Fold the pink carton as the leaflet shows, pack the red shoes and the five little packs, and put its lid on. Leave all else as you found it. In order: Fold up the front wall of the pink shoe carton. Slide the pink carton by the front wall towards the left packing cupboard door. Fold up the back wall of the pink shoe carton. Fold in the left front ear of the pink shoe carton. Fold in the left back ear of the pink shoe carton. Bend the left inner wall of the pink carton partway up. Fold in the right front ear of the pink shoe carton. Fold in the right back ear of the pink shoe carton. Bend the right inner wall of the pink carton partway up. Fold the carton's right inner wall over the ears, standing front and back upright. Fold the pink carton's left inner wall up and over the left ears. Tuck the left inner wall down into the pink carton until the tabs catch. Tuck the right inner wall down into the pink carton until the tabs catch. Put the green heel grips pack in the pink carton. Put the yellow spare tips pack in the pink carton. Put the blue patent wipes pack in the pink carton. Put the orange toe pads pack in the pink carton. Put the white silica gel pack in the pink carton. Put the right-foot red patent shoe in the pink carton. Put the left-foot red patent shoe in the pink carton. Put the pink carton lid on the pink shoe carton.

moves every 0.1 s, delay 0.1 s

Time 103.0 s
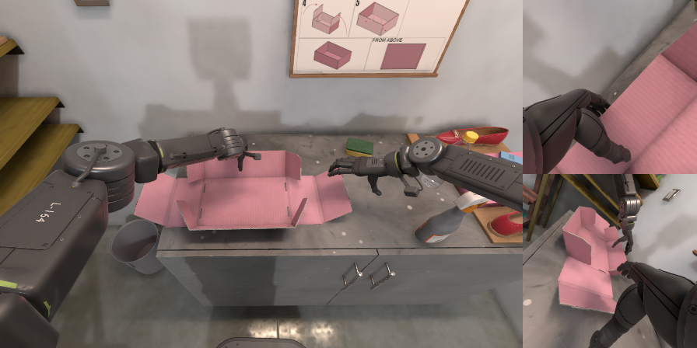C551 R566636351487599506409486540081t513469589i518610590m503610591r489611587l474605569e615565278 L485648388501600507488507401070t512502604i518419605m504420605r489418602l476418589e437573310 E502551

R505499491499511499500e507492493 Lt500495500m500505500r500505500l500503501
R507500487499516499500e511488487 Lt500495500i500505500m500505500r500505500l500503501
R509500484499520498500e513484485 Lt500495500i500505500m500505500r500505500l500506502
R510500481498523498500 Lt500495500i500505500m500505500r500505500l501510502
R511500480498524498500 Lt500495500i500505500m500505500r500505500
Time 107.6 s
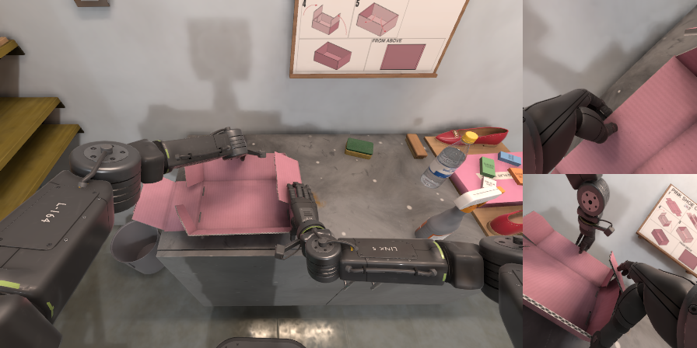C551 R521641333484588545500455589081t512469589i518610590m503610591r489611587l474606569e599592278 L486647389499600507499507400000t512463602i517450603m503455607r490450602l476447592e439574311 E502551

L498501490508501499500
L498501485513502499500m502524483r500507497
R499500499 L498502482515503499500
Ri500499501 L498503480517504498500e475510490
L498503479517506497500t507465474i500510496m502519490r501505498l502504500
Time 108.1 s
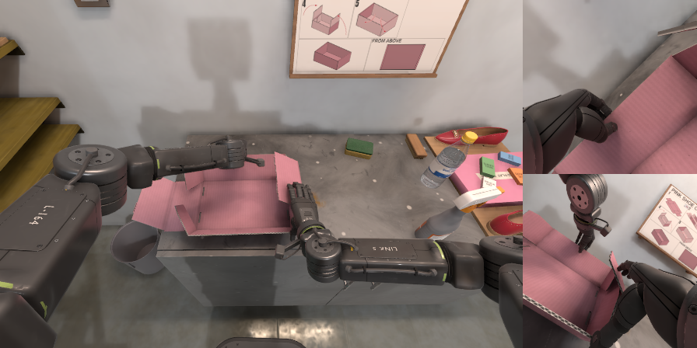C551 R521641333484588545500455589081t513469589i518610590m503610591r489611587l474606569e599592278 L485646386500598519495519402000t513462602i517449603m503455607r489450602l476447592e433574310 E502551

L499504480517507497500
L499505482515507497500
Rt501501500 L499505486
Ri501498502
hold
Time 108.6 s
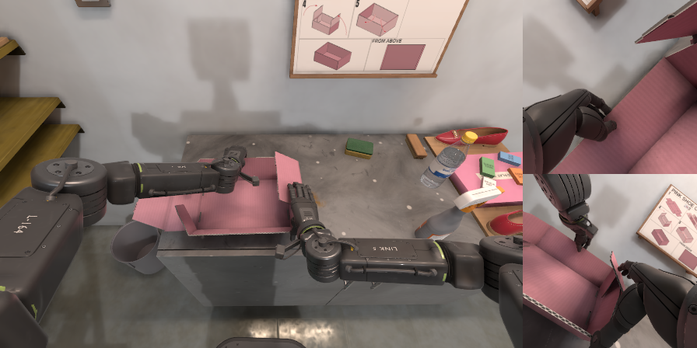C551 R521641334484588545500455589081t513469589i517610589m503610591r489611587l474606569e600592279 L486645381504592538487538408000t513459601i517447604m502453608r490450602l476447592e425578306 E502551

hold
L499507498500500499500
hold
Rt501500500
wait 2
Rt501499501i502498501 L499509497
L500510496
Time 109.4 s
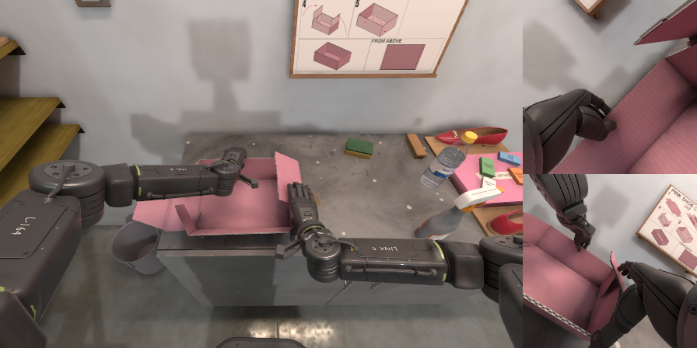C551 R521641334484588545500455589081t513469588i517610590m503610591r489611587l474606569e599592279 L486645380505592539487540409000t513459601i517447604m502453608r490450601l476447592e424578306 E502551

L500511495
Rt499500500 L500512494
L500512494
Ri501499501 L500512494
Rt498500499 L500512494
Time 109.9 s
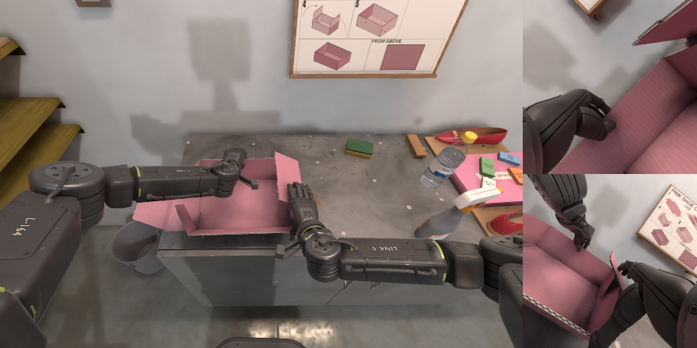C551 R521641334484588545500455589081t513469589i518610590m503610591r489611587l474606569e600592279 L486645380505592540486540409000t513458601i517446604m502453608r490450602l476447592e424579306 E502551

hold
hold
Rt501500499 Lt506471477i500513495m503521488
hold
hold
R493500501t501500500 L500512497
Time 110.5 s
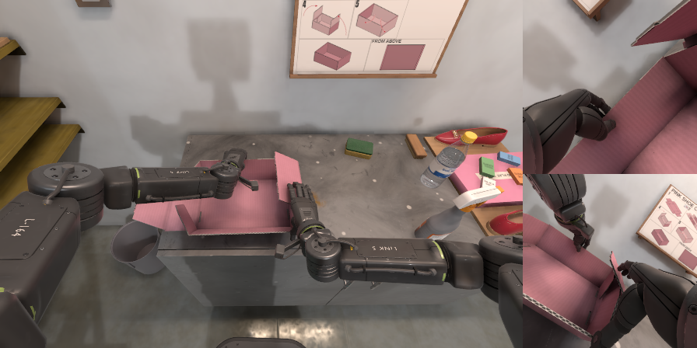C551 R521641334484588545500455589081t512469588i518610590m503610591r489611587l474606569e600592279 L486645379505591540487540410000t513457600i518446603m503452608r490450602l477447592e423579305 E502551

R488501503
R487500510499501499500t500500501
R490499517497502498500
R495498523496503497500t502500501e488495516
R499500526495503497500e490492516 L500513498
